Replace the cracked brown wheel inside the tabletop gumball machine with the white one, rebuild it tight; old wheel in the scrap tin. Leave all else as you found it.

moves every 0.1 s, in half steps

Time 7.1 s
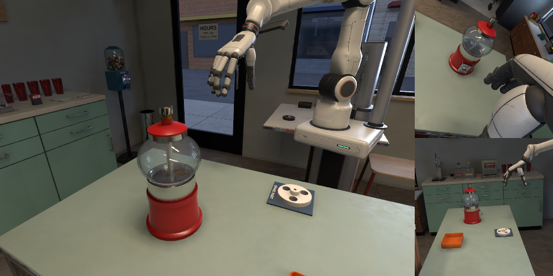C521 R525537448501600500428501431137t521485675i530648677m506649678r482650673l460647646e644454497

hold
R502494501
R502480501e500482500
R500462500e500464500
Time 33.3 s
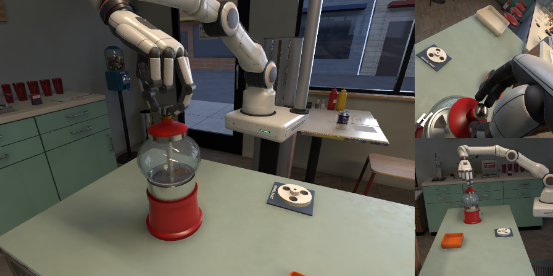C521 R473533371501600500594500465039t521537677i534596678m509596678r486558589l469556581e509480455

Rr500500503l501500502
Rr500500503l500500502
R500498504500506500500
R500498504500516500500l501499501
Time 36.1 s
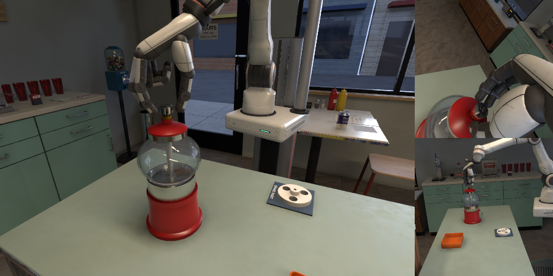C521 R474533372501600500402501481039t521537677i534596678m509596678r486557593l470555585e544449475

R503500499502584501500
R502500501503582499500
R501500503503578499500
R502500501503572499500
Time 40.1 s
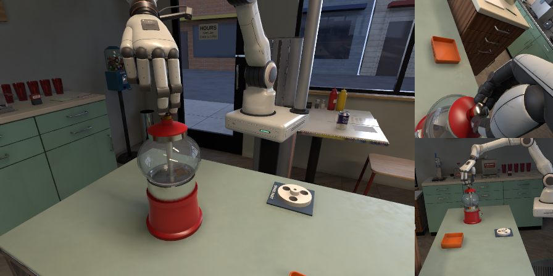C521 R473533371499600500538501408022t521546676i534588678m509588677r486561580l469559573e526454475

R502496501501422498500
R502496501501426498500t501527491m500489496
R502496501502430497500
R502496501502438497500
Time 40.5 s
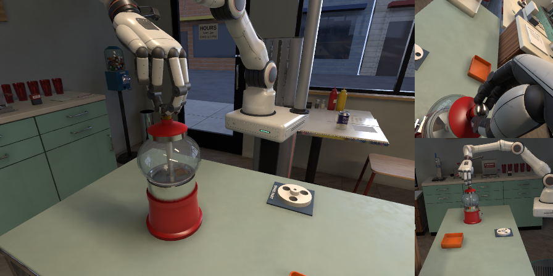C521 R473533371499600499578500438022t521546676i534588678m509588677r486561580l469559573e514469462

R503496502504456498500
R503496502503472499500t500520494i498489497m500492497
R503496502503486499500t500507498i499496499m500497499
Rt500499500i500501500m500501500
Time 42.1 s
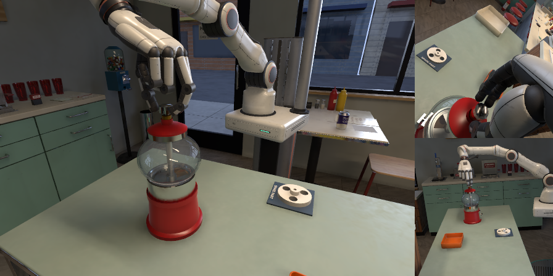C521 R473533371501600501593500464038t521537677i533595678m509596678r486557593l470555584e509481454

R501498503500502500500
R501498503500510500500
R502498504500522500500
R501498505498540499500
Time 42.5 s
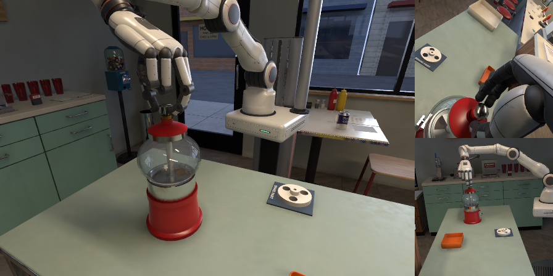C521 R474533371501600502588500453038t521537677i533596678m509596678r486557593l470555584e510477457

R500496504497556501500
R500496504499566502500
R502496504497574501500
R502496504496578502500
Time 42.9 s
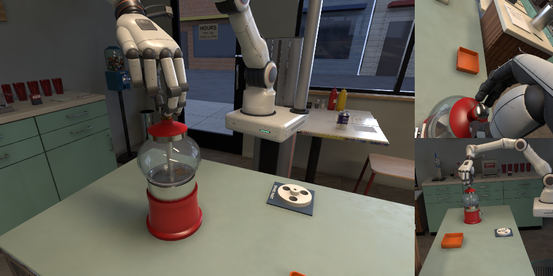C521 R473533371502600502554501416038t521537677i533596678m509596678r486557594l470555584e519461469

R502496504496578502500
R502496504498576503500
R501496503498572503500
R503496502498564503500
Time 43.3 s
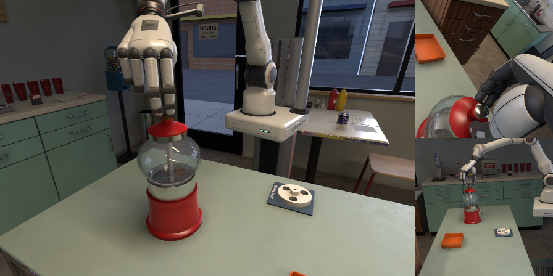C521 R474533372502600502501502400038t521537677i533596678m509596678r486557594l470555584e532450480

R503496502498554503500
R502498501498550503500
R501498503500550504500
R502498504501548503500
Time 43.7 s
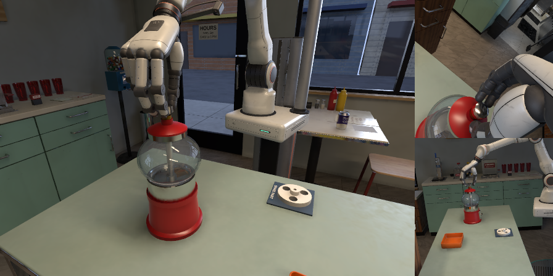C521 R474533372501600501462501407038t521537677i533596678m509596678r486557594l470555584e540446485

R503496502499546502500
R502496501501546503500
R502496501501546503500
R502498501501546503500
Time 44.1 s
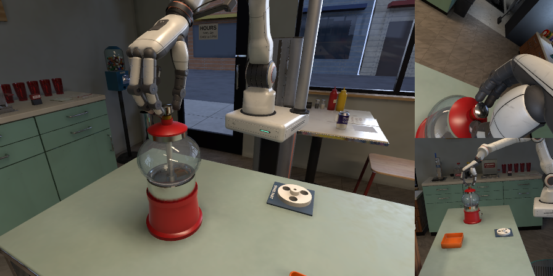C521 R474533372502600500436501423038t521537677i533596678m509596678r486557594l470555584e544445486

R502498501502550501500
R502498501502556501500
R502498501501560503500
R500498500502564504500
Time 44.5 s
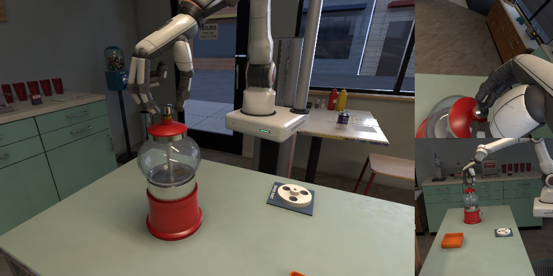C521 R474533372501600499408501461038t521537677i533596678m509596678r486557594l470555584e545446483

R500498500503572502500
R500500500503582499500
R502498501502586501500
R502498501503584502500
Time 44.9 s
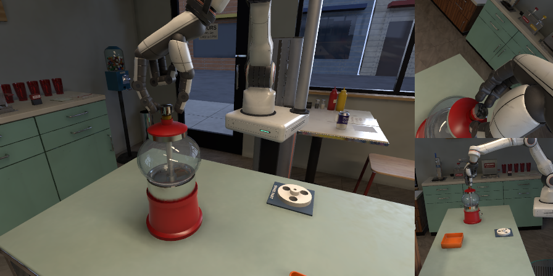C521 R474533371501600499401501514038t521537677i533596678m509596678r486557594l470555584e543452469

R502500501504580500500
R499500502504574498500
R499500502501568498500
R501500503503558499500
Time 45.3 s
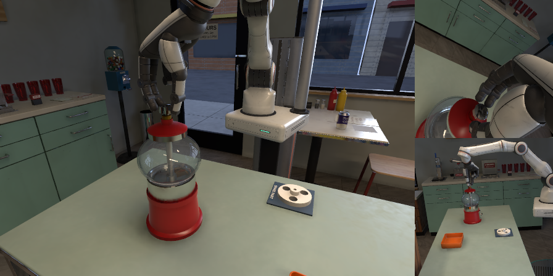C521 R474532371500600500428500569038t521537677i533596678m509596678r486557594l470555584e537465452

R503502502503544499500
R501502503501528498500t500504500i500496500m500497500
R500500504501512498500t500505500i500495500m500496500
Rt500505500i500495500m500496500
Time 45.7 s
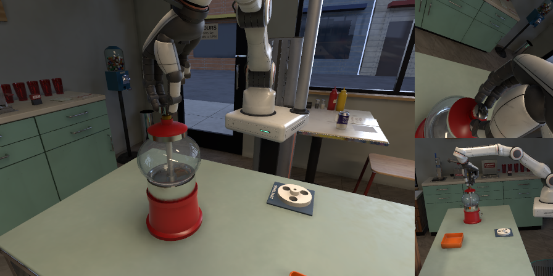C521 R474533371500600500441500580032t521540677i533592678m509593678r486557594l470555584e534474444

Rt500504500i500495500m500496500
Rt500504500m500496500
Rt500502499i500498499m500499500
Rt502520494i499491497m500493497r500500498l500500498
Rt504535487i497483494m499486493r500500496l501501496
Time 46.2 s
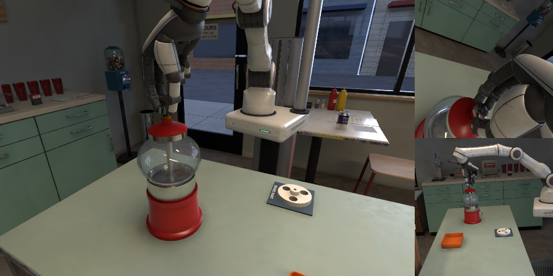C521 R474533371500600501440499580025t521544676i534589678m509589677r486557593l470555584e534475444

R500498504500498500500t504535487i497483494r500500496
R500498504500490500500t503530489i497484495m499488495r500500496l501501496
R499496506500478500500t504534487i497482494m500487494r500500496l501501497
R499496506500458500500t504537485i497479493m500485494r500500496l501501497
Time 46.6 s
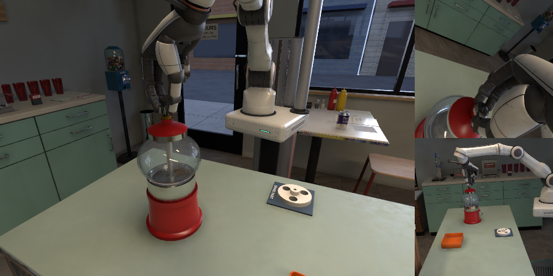C521 R474533371500600501434499575022t522546676i534589678m508588676r486557587l470557579e535471446

R499496506498442499500t504539484m500485493r500501496l500501497
R499496506497432501500t503537485i497480493m500485494r499501496l500501497
R500496504497424501500t503536486i496481493m500486494r499501496l500501497
R498496503499422502500t503533487i497483494m500488495r499501497l500501497
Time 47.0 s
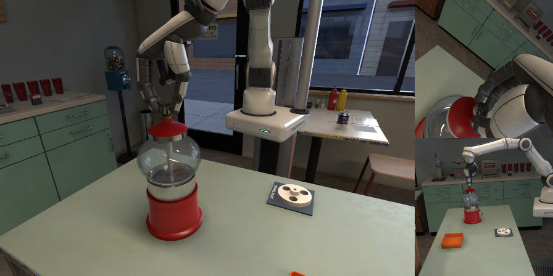C521 R474533371501600502406500534021t522546676i534589678m509588676r486558583l470558575e541457461

R498498503497418501500t502530489i497484495m499489496
R500498504497416501500t502528490i497485495m500490496r500502498l500501498
R500498504497416501500t502527490i497486495m500491496
R500498504497416501500t502526491r500502499
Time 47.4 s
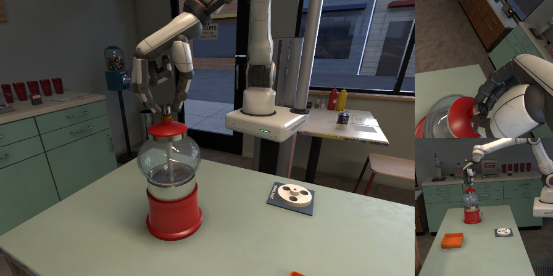C521 R474533371501600502402501481022t522546676i534589678m508588677r486559580l469560572e544448478

R500498504496428500500
R500498504496440500500t502530489i497483494m500489495
R501498503497448501500t502532488i497482494m500487495
R501498503498450499500t503534487i497481494
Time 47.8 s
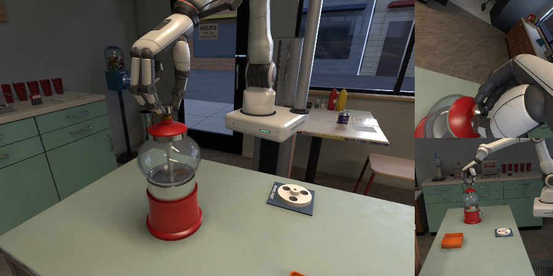C521 R474533372500600502427501431022t522546676i534589678m509588676r486560580l469560572e544445485

R501498503498452499500m500486494
R499498502498454499500
R501498503498454499500
R501498503498452499500t502532488i497482494m499487495
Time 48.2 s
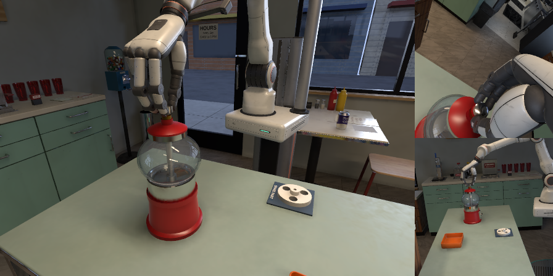C521 R474533372500600502456501410022t522546676i534589678m509588677r486560580l469560572e542446486

R501498503498450499500t502530489i497483494m499488495
R501498503498448499500
R500498500499444497500
R500498500499442497500
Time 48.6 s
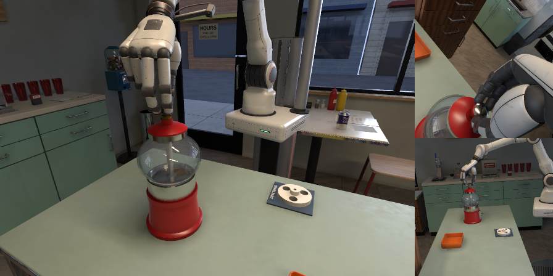C521 R474533372500600501494501400022t521546676i534589678m508588676r486560580l469560572e536448483

R501498503499436497500
R502498501500430500500
R502498501500424500500
R502498501501422498500
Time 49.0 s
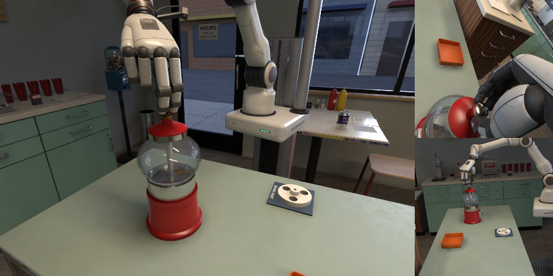C521 R473533371499600500538500408022t521546676i534589678m508588676r486560580l469560572e525456474

R502498501502424497500
R502498501502428497500
R502498501503432499500
R503498502503446499500
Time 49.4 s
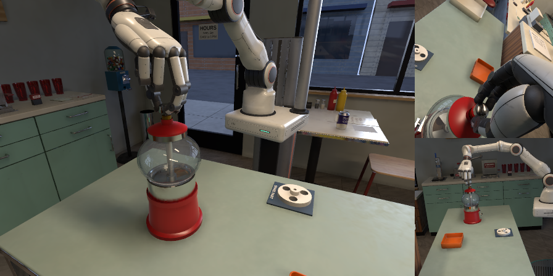C521 R473533371500600499582499443022t522546676i534589678m508588676r486560580l469560572e513471461

R503498502503464499500
R503498502503480499500t501516496i499491498m500494498
Rt499500500i500499500m500499500
Rt500499500i500501500m500501500
